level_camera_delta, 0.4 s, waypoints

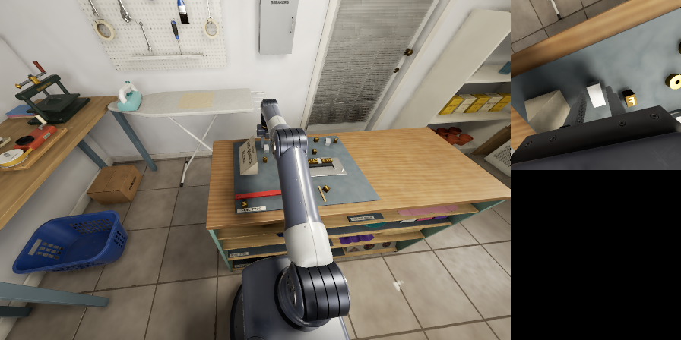R 63 616 725, 0 100 0, 100 0 4, 38. Base. Head -6 49. Camera 655, 0 75 66, 100 0 0

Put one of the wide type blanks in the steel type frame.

R500505500500500500473 B500500500
